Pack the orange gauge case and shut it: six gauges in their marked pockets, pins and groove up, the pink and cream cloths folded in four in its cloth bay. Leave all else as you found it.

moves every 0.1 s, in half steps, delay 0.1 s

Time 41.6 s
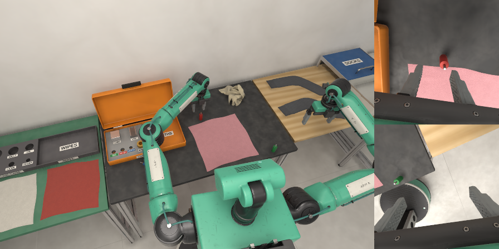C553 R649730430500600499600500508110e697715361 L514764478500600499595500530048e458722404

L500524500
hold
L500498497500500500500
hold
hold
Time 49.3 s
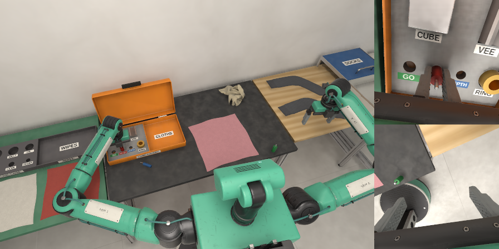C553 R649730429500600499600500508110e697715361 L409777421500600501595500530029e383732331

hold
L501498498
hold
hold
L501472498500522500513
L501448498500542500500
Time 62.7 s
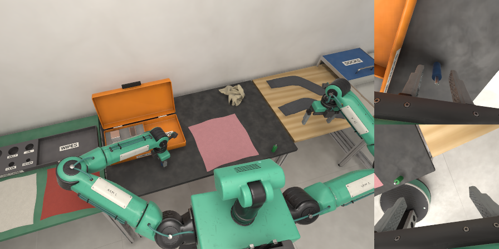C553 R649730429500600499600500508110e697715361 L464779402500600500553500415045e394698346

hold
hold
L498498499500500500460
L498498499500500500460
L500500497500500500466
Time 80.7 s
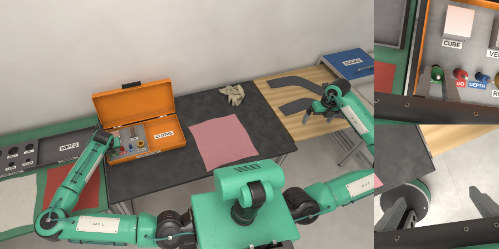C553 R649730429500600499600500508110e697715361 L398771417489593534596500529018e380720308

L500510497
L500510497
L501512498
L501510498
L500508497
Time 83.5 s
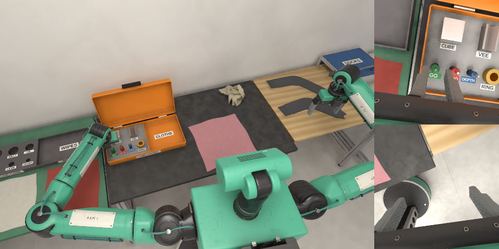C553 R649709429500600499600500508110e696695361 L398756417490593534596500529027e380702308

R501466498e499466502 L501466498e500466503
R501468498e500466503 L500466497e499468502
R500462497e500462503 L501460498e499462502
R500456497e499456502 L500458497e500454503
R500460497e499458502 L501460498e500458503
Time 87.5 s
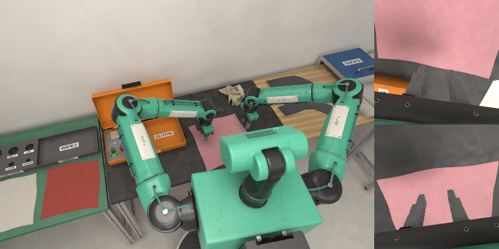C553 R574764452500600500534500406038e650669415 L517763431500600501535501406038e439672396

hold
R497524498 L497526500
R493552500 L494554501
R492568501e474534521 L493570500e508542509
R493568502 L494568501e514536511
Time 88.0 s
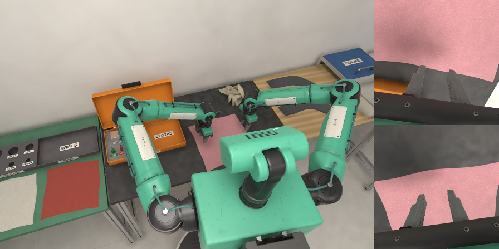C553 R573771452500600500534500406038e647673418 L517771432500600500535500406038e440678398

R496558499e488546513 L497558498
R497544498e500554507 L500542497
R500528497 L500528497500498500500
R500520497 L500520497
L498508499
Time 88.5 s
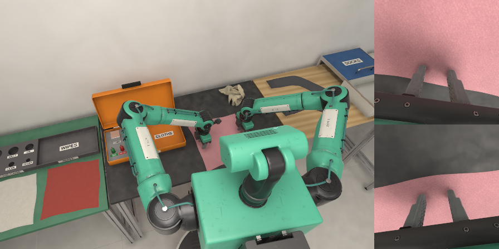C553 R572785452500600500535500406038e646683420 L517784432500600500535500406038e442684399

hold
R498502499
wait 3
R498504499500498500493 L498506499500500500493
R500504500
R501504498500500500494 L501506498500500500493
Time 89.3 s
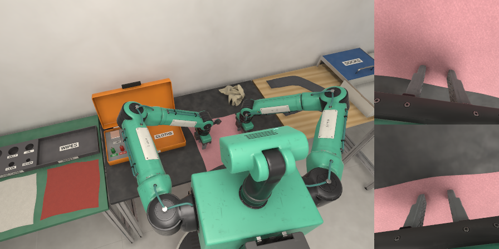C553 R572785452500600500535500406031e646683420 L517784432500600500535500406032e442684399

R503504500
R504504498498500499493 L501506498500500500494
L503506500
R503504500500500500494 L503506500500500500493
R506504499 L503506500
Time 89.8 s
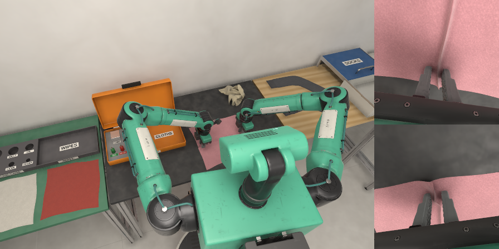C553 R573785453500600500535500406012e646683420 L517784432500600500535500406012e442684400

R506504499500500500496 L503506500500500500496
hold
R503504500500500500495 L503506500500500500495
R506504499
L503506500
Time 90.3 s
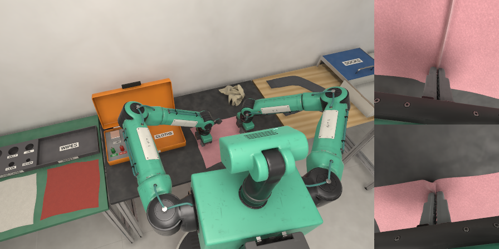C553 R573785453500600500535501406003e647683419 L518784433500600500535500406002e443684400

hold
hold
hold
R505474494498502499500 L502478491500502500500
R507444488 L504446485
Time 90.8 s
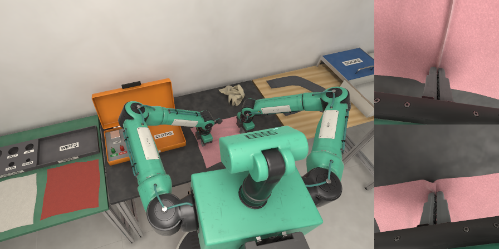C553 R574783453500600500535500406003e648682419 L518783432500600500535500406002e443684400

R505418484 L505420484
R504410481e518454483 L504414481500502500500e490450490
R503410482500502500500 L503410482e490448487
R503412482 L503412482e491450486
R505416476498502499500 L504418478e491454486
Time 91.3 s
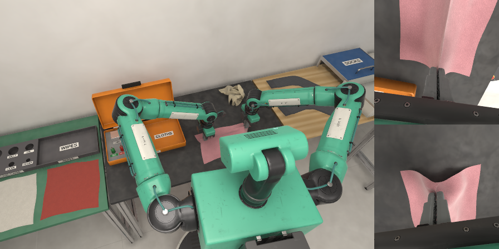C553 R575758448499600500533500406003e655670413 L520758427500600500534500406002e439670396

R507418468 L508418469500502500500e494454485
R512432447500502497500 L511434448e494462485
R516450425 L514452431500502500500e497468488
R518470412500502500500 L518470419e500476493
R519486407 L520486413497502500500e507482498
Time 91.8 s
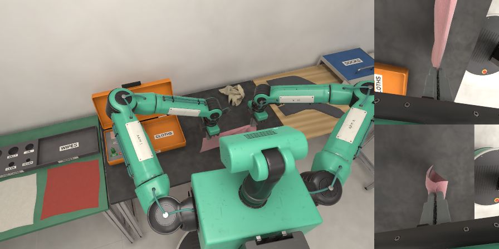C553 R579744433500600501532501405003e664662404 L523744413500600501532501405002e438658392

R522494404498502499500 L520494410497504500500e513486500
R522494404498502499500 L520494410e514486501
R520494403498502499500 L520494410500502500500e519486504
R519498404 L518498412e525488506
R516520415498502499500 L517518420e530500513
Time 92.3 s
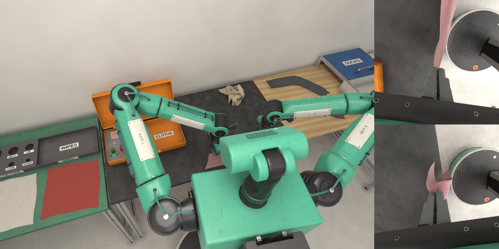C553 R585743404500600500530500405003e673663395 L529744386500600501530501405002e443653393

R512542437 L513542440498502499500e533518519
R504564468 L504566471
R496578499e491550528 L497580500
R488576526e489558532 L488576526
R485564541 L483562542
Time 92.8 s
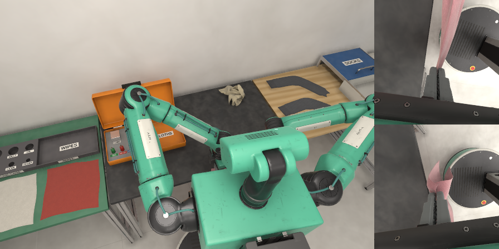C553 R586760401501600499530499405002e672674400 L530761384500600499529499404002e448663398

R482548551502500501500 L482550551
R479542559 L479544559
R477536568 L477536565e481524498
R475528571 L478530571e484516498
R474522575 L476524577
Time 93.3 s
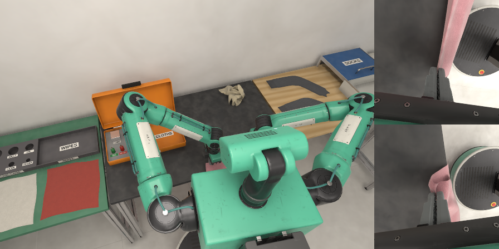C553 R580773421501600499530499405002e664679408 L524773403500600499529499404002e444671398

R473516580e460504530 L473516580
R473514580e461504529 L472512581
R473512580e456508529 L472512581
R473510580e457510528 L473512580
R474510583e451514529 L472512581
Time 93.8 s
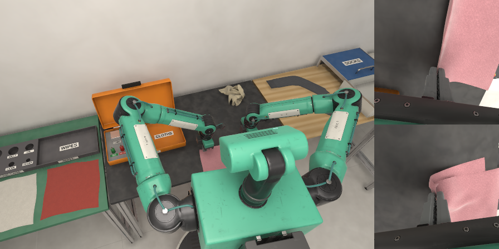C553 R573777443501600499530499405002e653681416 L517777426500600499529499404002e440676398

R474512583e453518527 L473512580
R473512580e451520526 L475510581
R476510572e453518523 L477510575
R478508563e456516519 L479510562
R481508556 L482506554
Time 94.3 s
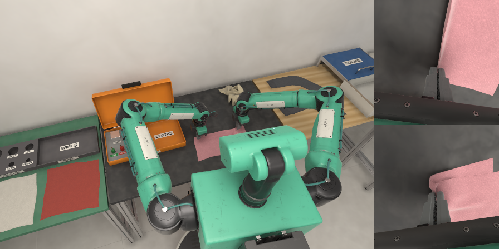C553 R566781464501600499530499405002e640685422 L510781447500600500529499404002e442682399

R483508550 L484508548
R485506544 L487508545
R488506536 L487506538e515512506
R493504520 L492504521e515506506
R496500505 Le506504502
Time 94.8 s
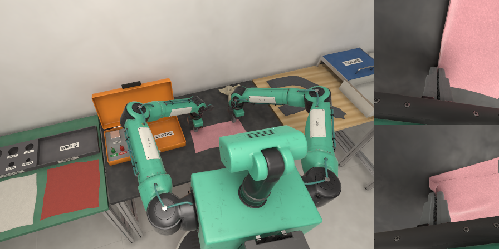C553 R563783474501600500530499405002e633688425 L507783457500600500529500404002e444686401

L500498497
hold
hold
hold
hold
R501498498
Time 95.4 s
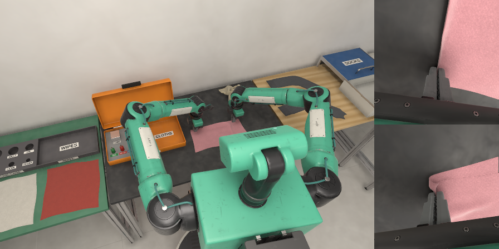C553 R563783474501600500530500405002e632688425 L507783456500600500530500404002e444686401

hold
hold
hold
hold
R498498499500500500517 L500498497500500500518
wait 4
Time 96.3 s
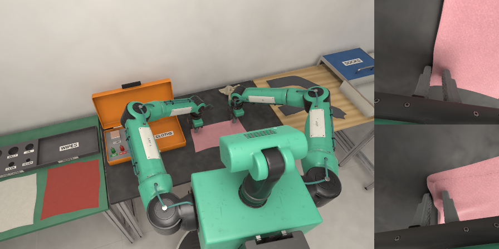C553 R563783474500600500530500405019e632688425 L507783456500600500530500404020e444686401

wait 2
R501468498 L498468499
R501438498 L500438500
R500414497 L500416497
R499412494 L501412496e493456492
R500426497 L500426497
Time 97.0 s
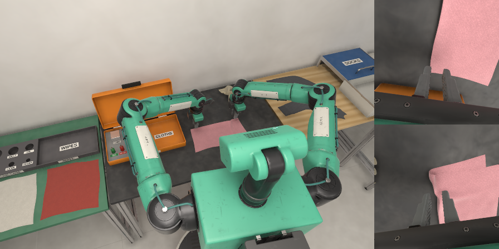C553 R563767474500600500530500405019e636680424 L507767456500600500530500404020e442677399

R498448499 L498448499
R498474499 L498474499
hold
hold
hold
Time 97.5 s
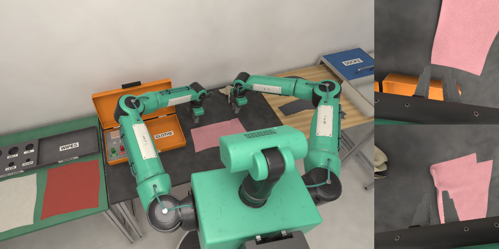C553 R563760474500600500530500405019e636677423 L507760456500600500529500404020e441673398

hold
hold
R500498497
L500500497
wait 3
R490502483505480496500 L512502501502522501500
R484508468511458496500 L526506505502542504500
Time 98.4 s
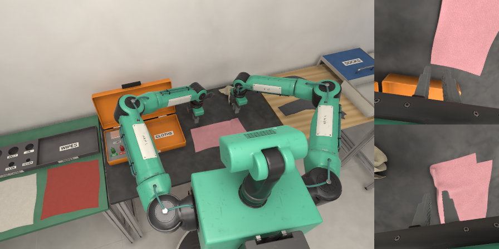C553 R563760474501600500531500405019e636677423 L508760456500600500527500404020e442674398

R480510463512450494500e494492501 L532510507502550504500e535516516
R480508463512450494500e490490503 L534510508500552503500e535516513
R476508462512448494500 L532510507500552503500e536516515
R476510462512448494500 L531510508502552501500e533514512
R475508464512448494500 L534510508503552502500
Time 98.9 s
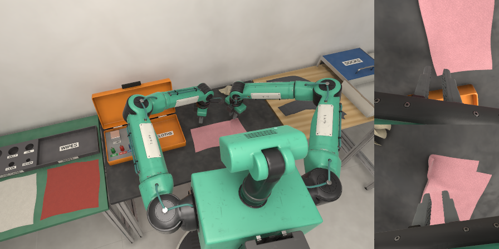C553 R556764463503599514576507435019e635675423 L518764459498600502474501403020e451677402

R477508463513448492500 L534508508503552502500
R477510463513448492500 L534508508500552503500
R476510462512448494500 L531510508500552503500
R476508462512450494500e488494503 L532512507503552502500e533516509
R474508461514448495500e488492503 L534510508503554502500e534514508
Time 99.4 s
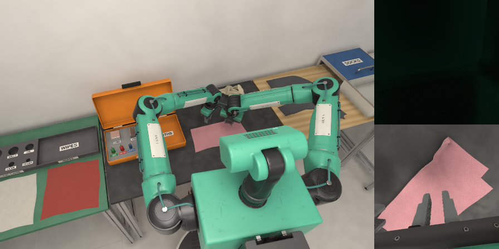C553 R551766454500597526597507475019e633673423 L526766462496600504435501424020e459682405

R473508463512448494500 L534508508503552502500e536516509
R476510462512450494526 L534510508502550501526
R476508465512452494500 L530510507500548503500
R478506469509460494500 L525508506500542503500
R486504479505476496500 L515504504502526501500
